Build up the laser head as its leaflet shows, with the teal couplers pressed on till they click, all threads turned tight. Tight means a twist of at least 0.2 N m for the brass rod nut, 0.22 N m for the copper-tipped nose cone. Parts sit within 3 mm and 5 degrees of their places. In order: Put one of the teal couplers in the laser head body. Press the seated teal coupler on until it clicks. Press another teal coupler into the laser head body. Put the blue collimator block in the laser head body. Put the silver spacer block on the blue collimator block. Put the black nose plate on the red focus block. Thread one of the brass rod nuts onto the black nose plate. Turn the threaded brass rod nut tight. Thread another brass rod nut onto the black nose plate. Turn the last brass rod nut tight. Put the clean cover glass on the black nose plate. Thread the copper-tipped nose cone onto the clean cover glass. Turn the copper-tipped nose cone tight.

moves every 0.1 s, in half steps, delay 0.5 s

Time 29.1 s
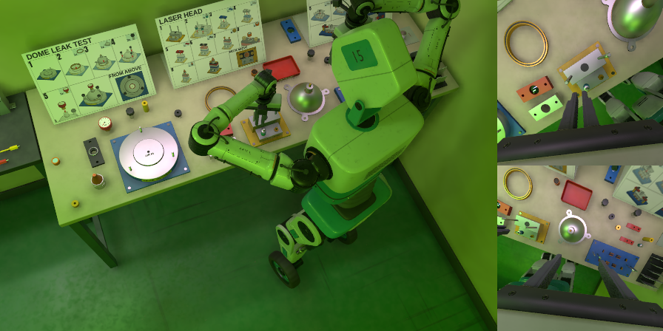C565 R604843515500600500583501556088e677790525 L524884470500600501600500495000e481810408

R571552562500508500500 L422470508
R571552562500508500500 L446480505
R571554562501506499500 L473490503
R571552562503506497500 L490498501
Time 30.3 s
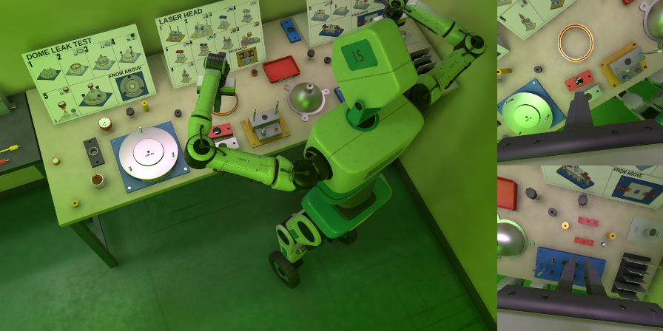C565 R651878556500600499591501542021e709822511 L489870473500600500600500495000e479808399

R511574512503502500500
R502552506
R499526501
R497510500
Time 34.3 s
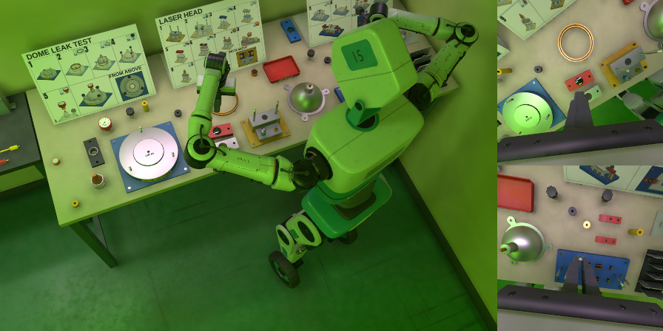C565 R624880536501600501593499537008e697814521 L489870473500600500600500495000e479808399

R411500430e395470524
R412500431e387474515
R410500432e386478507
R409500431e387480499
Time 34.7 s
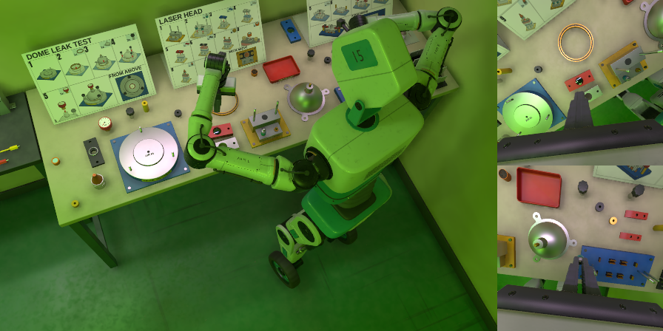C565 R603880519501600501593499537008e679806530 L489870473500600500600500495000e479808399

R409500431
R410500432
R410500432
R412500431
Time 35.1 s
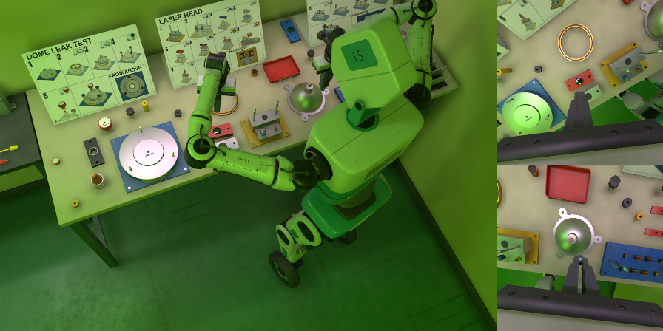C565 R586880506501600501593499537008e655800533 L489870473500600500600500495000e479808399

R413504433e402498459
R424524442e414508461
R440544457e432520469
R466550477
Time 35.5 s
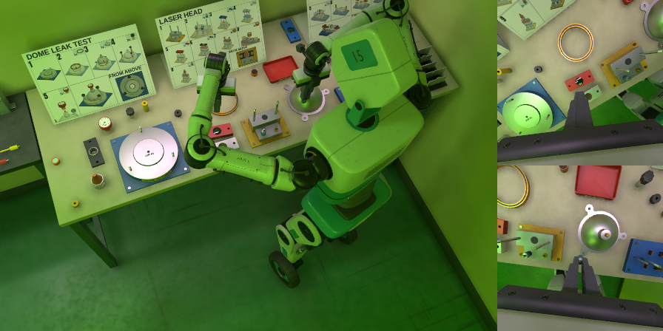C565 R567880491501600501593499537008e629798529 L489870473500600500600500495000e479808399

R489542494
R499524501
R501508501
hold
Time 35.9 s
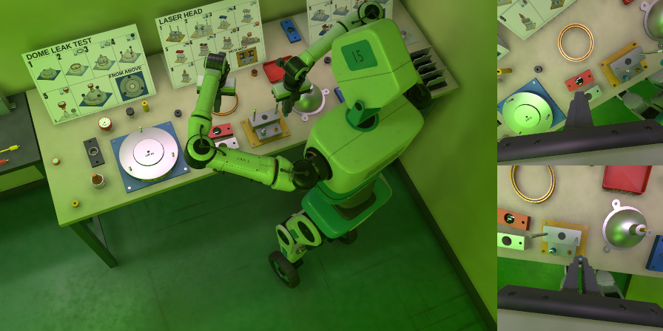C565 R551885478501600501593499537008e610800521 L489870473500600500600500495000e479808399

hold
R493508495
R488518489
R487520488
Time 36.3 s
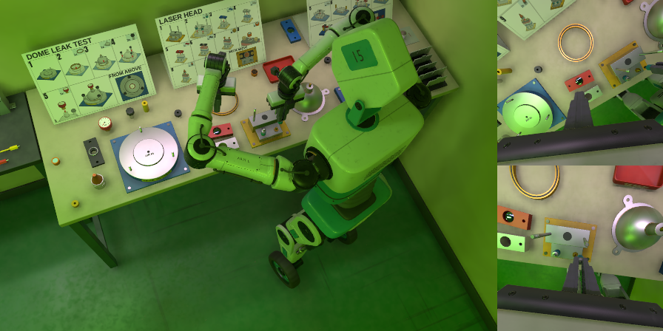C565 R550891477500600500593500537008e608803520 L489870473500600500600500495000e479808399

R488516489
R492516494
R497520497
R500520500
R500518500
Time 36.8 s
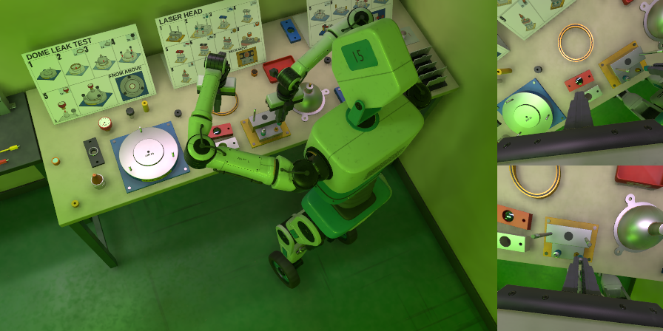C565 R548893476500600500593500537008e605805519 L489870473500600500600500495000e479808399

R500516500
R500516500
R499514501
R501516501
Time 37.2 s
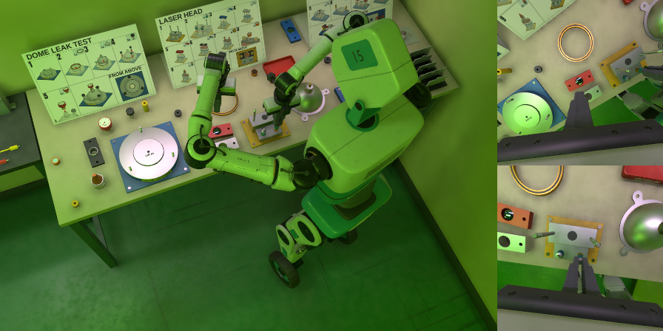C565 R547897475500600500593500537008e603807518 L489870473500600500600500495000e479808399

R501520501
R503522500
R501522501
R501520501
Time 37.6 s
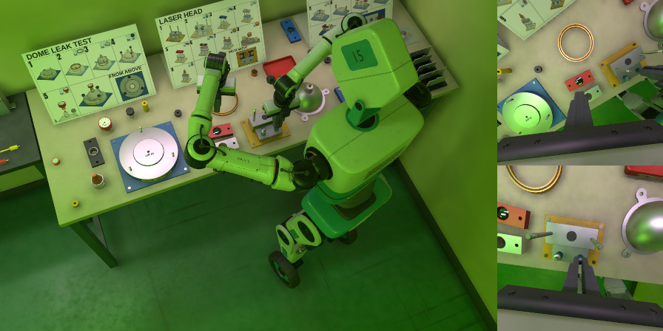C565 R547900475500600500593500537008e603808518 L489870473500600500600500495000e479808399

R501514501
R501506501
R501500501
R500492500
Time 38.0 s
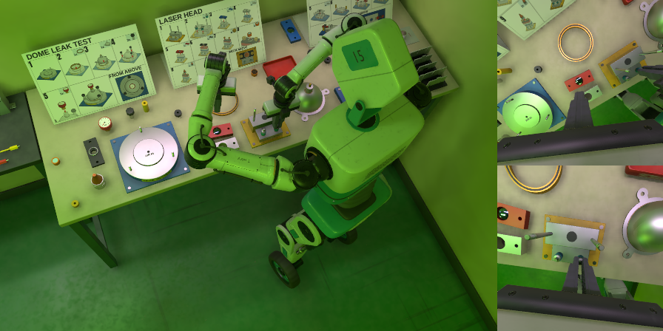C565 R547901475499600500593500537008e603809518 L489870473500600500600500495000e479808399

hold
R500492500
hold
hold
R500500500
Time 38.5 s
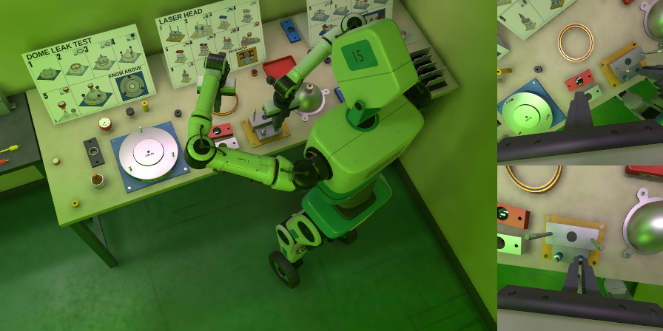C565 R547901475500600500593500537008e603809518 L489870473500600500600500495000e479808399

hold
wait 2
R500500500500500500521
hold
hold
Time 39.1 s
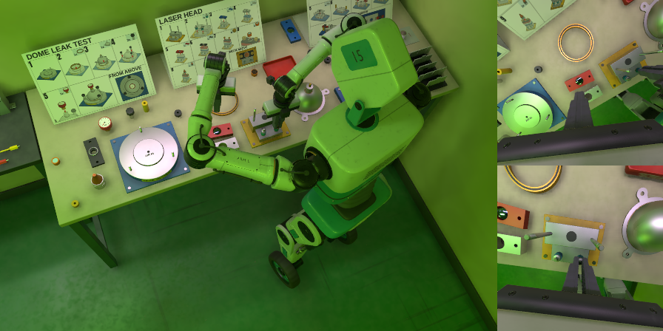C565 R547901475500600500593500537008e603809518 L489870473500600500600500495000e479808399

hold
hold
hold
R501492499
R500474500
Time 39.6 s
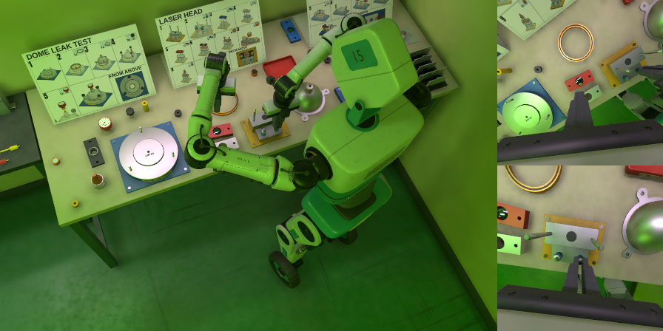C565 R547901475500600500593500537028e603809518 L489870473500600500600500495000e479808399

R500456500
R500442500
R500438500500500500540
R500450500499500499540
R500470500499500499540
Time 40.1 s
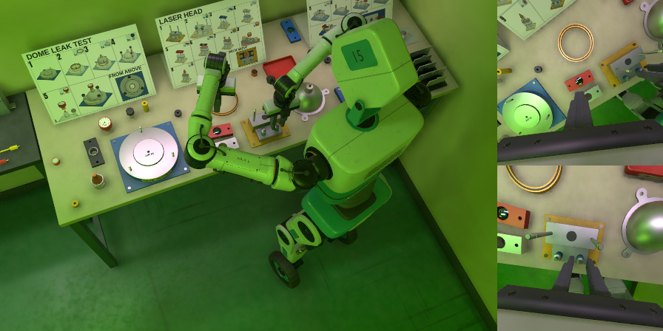C565 R547897475500600500593500537029e603807518 L489870473500600500600500495000e479808399

R500488500500500500540
R500496500500500500540
R500500500500500500540
R500500500500500500540
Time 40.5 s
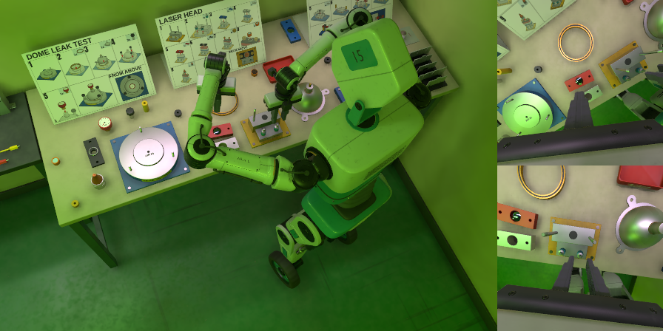C565 R547886475500600500593500537029e606802519 L489870473500600500600500495000e479808399

R500500500500500500537
hold
hold
hold
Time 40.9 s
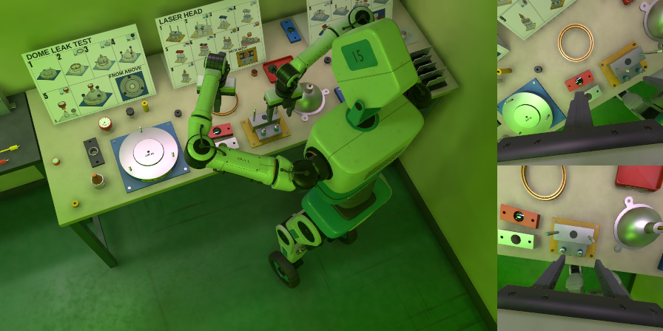C565 R547884475500600500593500537101e606801518 L489870473500600500600500495000e479808399

B500500505
B500500516
B500500529
B501500542
R499500499 L499500499 B501500553
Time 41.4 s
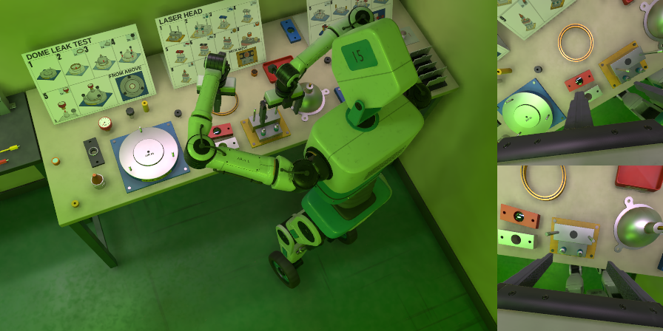C565 R547884475500600500593500537128e606801518 L489870473500600500600500495000e479808399

R499500499500498500500 L499500499 B501500562
L500500497 B500500568
L500500497 B501500573
B501500575
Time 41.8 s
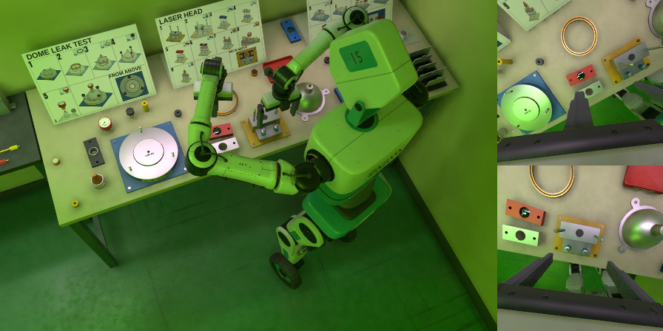C565 R541884468500600500588500547128e597801518 L483870461500600500600500505000e481808388

B501500574
B501500571
R500500500 B501500566
B500500559
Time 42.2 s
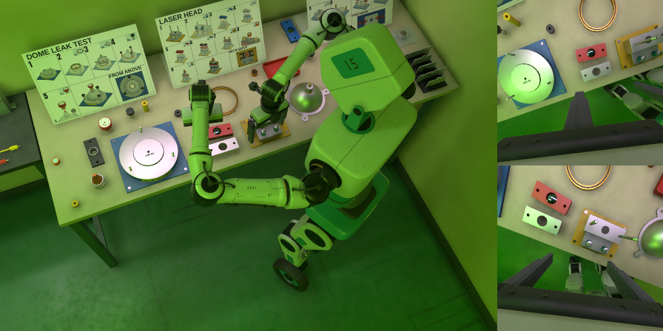C565 R532884455500600500578500563128e576801513 L477870437500600500597500524000e488808362

B500500549
B500500538
B501500526
L500500503 B500500513
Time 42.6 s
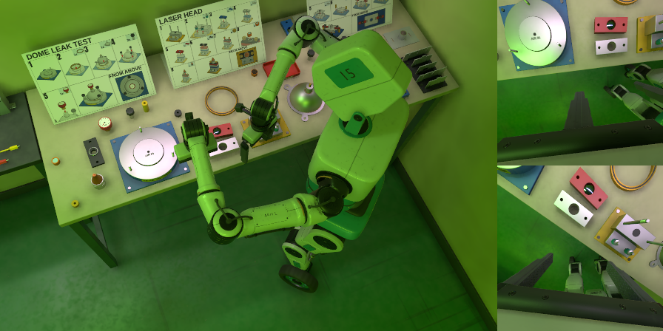C565 R524884437500600500563500578128e555801504 L474870407500600501590500544000e502808337

R500500503500502500500 L498500504
hold
R501500501500500500500
hold
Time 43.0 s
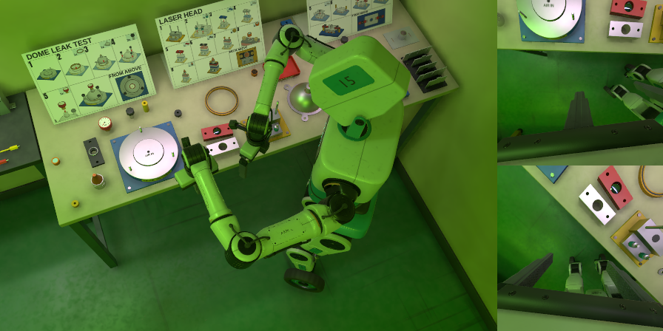C565 R522884426500600500553500585128e544801497 L476870391500600501584500555000e512808325

hold
hold
R506496519500506500500
R513492539499514501500
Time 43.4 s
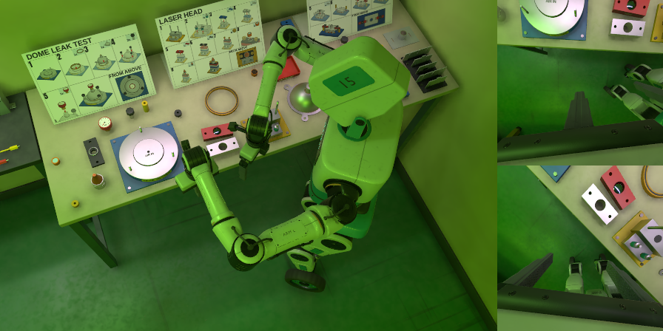C565 R522884426500600500553500585128e544801496 L476870391500600500583500555000e512808325

R520486565497524503500
R526480584497530503500
R530478594497534503500
R531480598497536503500e570484591
R531482601499536501500e577486587
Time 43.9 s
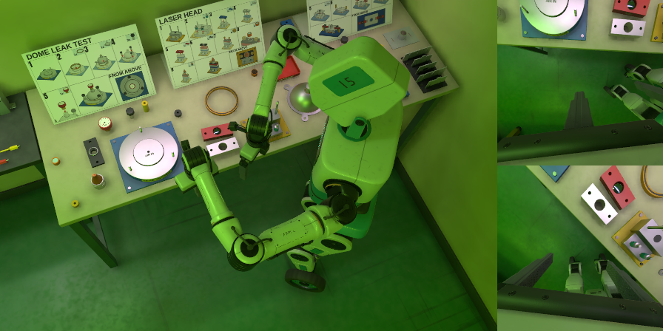C565 R523884429500600500555500583128e546800501 L476870391500600500583500555000e512808325

R532484602500536500500e582494580
R532488602500536500500
R531492604501536501500
R528496598501534501500
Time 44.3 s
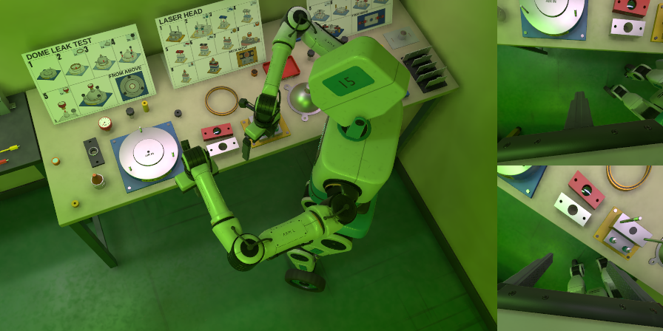C565 R529880447497600497573504568128e558797521 L476870391500600500583500555000e512808325

R527500594503532500500
R527504594504532499500e583520539
R527508597504534499500e585520532
R527512599504534499500
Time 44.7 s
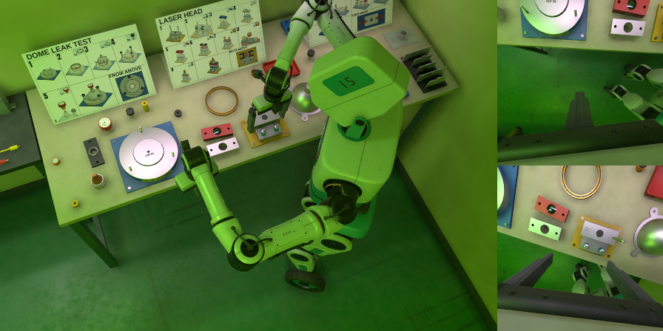C565 R535877469494600497589507546128e578798538 L476870391500600500583500555000e512808325

R528514604504534499500
R528518604503536497500
R528520604504536496500
R528524604506536498500
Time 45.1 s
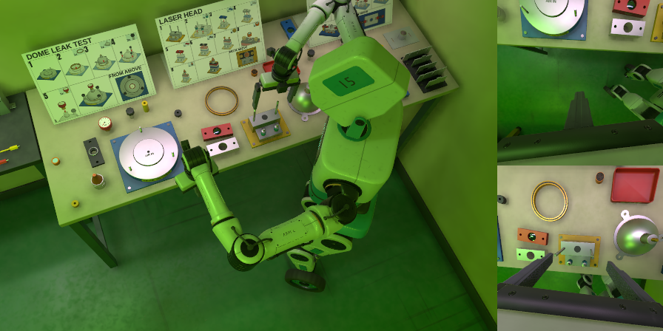C565 R541877490493600499597507523128e598803548 L476870391500600500583500555000e512808325

R527526602506534498500
R527528602503534497500
R525530603503536497500
R522530603504536496500
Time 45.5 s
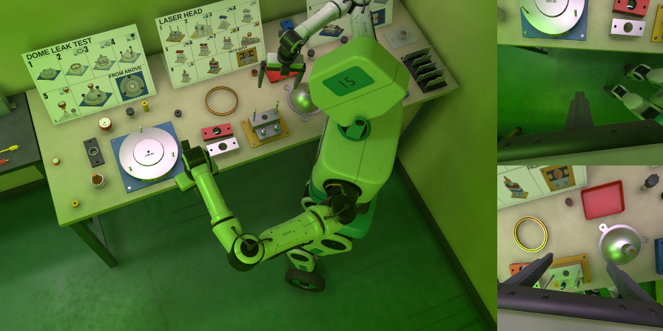C565 R547880512494600502600506496128e616813552 L476870391500600500583500555000e512808325

R521530602504534496500
R521532602504534496500
R521534602506536498500
R518534602504536496500
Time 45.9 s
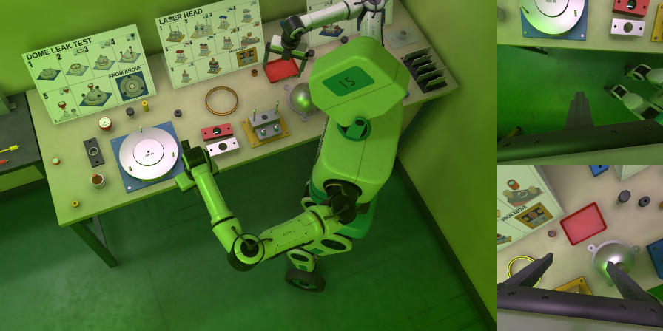C565 R553886535497600505595505470128e628821552 L476870391500600500583500555000e512808325

R515532601504536496500
R515532601506534495500
R515532601506534495500
R514532597503534495500
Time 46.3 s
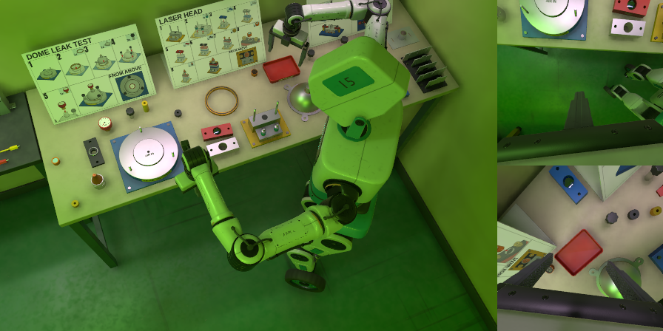C565 R558893557502600508584503446128e632823551 L476870391500600500583500555000e512808325

R513532593503534495500e443490505
R510530587504532496500e439490503
R507524577503526497500
R505518560503520497500
